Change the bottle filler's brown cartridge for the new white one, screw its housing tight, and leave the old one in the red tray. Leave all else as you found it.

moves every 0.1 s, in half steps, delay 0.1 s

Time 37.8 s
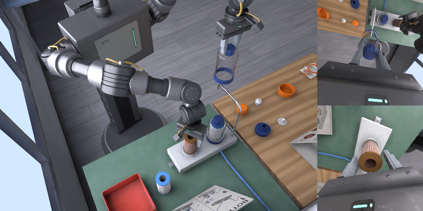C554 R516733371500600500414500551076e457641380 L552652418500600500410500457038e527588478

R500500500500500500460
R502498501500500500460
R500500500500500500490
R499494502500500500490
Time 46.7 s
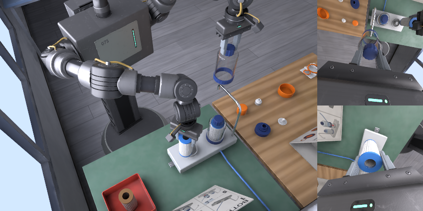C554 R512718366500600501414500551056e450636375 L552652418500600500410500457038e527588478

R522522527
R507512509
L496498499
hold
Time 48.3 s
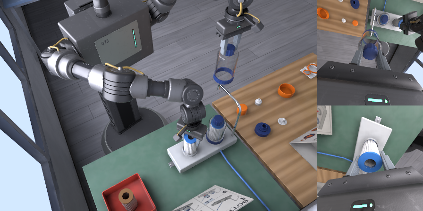C554 R517733371500600501414500551061e457645378 L552652418500600500410500457038e527588479

hold
hold
hold
R500474500
R496446499 L494500498
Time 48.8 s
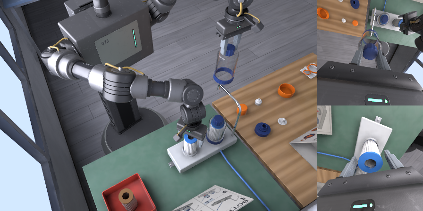C554 R517733371500600501414500551081e457645379 L552652418500600500410500457038e527588478

R483420494 L473508488
R462416486 L445520476
R434432471 L418530461
R412454461e414446439 L401536451
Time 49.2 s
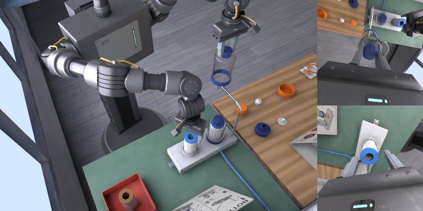C554 R514720370500600500414500551081e453637377 L548654416500600500410500457038e528589478

R397476456500500500500e403452434 L397542437
R393482454e399460439 L403546428
R392486456e400472442 L420546417
R393486454e400478448 L434544408499498502500
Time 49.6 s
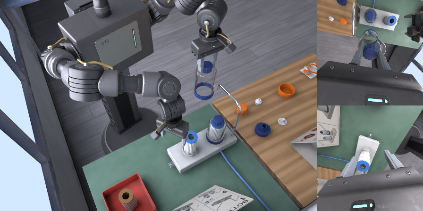C554 R496714363501600500414501551081e435627365 L529662405500600501410501457038e526592469

R395486455 L454542400497488501500
R393488454 L467542398498476499500
R395486455 L478544403498464499500
R396488458 L484550411500460500500
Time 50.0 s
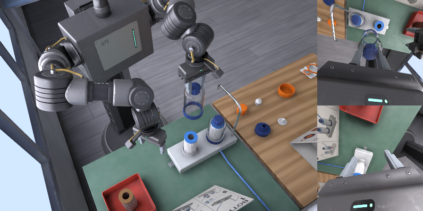C554 R476711354501600500414501551081e416623356 L519670386500600500413500451038e516601452

R409490462 L489566432500458500500
R429492472 L493582455499458497500e494566453
R461494486 L499596478499460497500e534556476
R486496497 L504604495498466499500e556554486
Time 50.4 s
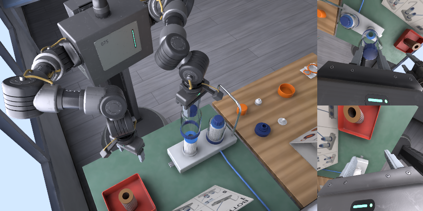C554 R458709346501600500414501551081e399622351 L515682372500600501429500429038e507616437

R499498502 L506612502499478502500
L506618502
L502608501
L498590499500502500500e537572486
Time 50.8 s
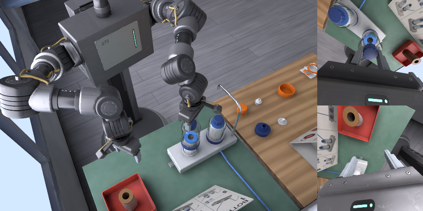C554 R456709346500600500414500551081e396622351 L516704371500600500442500419038e517627434

L497556501500506500500
L499528502500512500500
L501508503500518500500
L499506502498522499500
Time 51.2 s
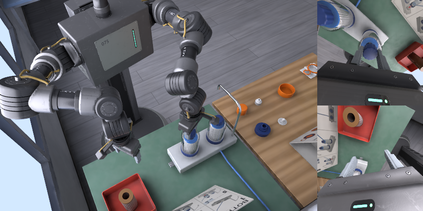C554 R456709346500600500414500551081e397622351 L516716371500600500439500421038e522637432

L500508500500524500500
L501504498500522500500
L498500499500516500500
hold
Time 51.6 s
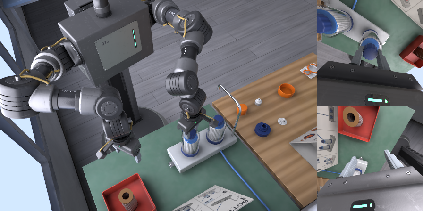C554 R456709346500600500414500551081e397622351 L516717372500600500428500431038e522637432

hold
hold
L498502499500546500500
L500502500500592500500
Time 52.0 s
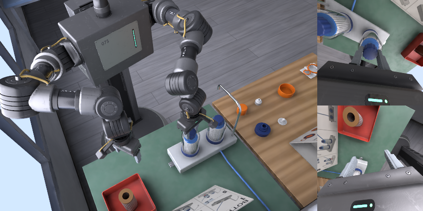C554 R456709346500600500414500551081e397622351 L516717372500600500426500433038e522637432

L498502499500622500500
L498502499500628500500e487470506
L498502499500626500500
L498502499500626500500e490482503
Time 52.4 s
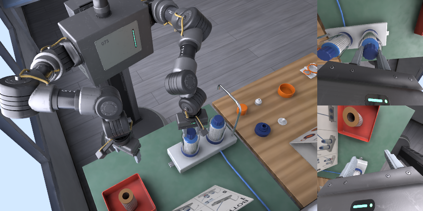C554 R456709346500600500414500551081e397622351 L516718372500600500400500495038e521633433

L498502499500628500500e497494501
L498502499500628500500e498500499
L498500499500626500500e499502497
L498500499500626500500e501502498
